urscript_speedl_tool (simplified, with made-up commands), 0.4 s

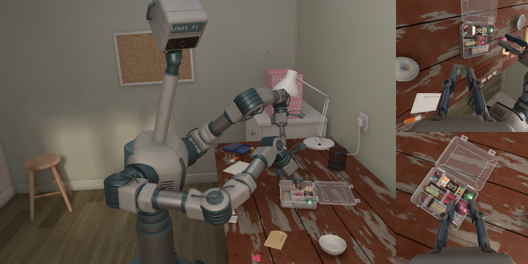R 353 626 1166, 54 82 21, 37 -1 -93, 31. L 353 557 1420, -2 87 -49, -27 -48 -83, 22. Base. Camera 731, -2 32 95, 100 7 0

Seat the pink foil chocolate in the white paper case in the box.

right: speedl(in_tool([-0.002, 0.003, -0.002, 0.00, 0.00, 0.00]), a=5)
right: rq_move(185)
left: speedl(in_tool([-0.003, 0.005, 0.002, 0.00, 0.00, 0.00]), a=5)
left: rq_move(198)
set_base([0.000, 0.000, 0.000])
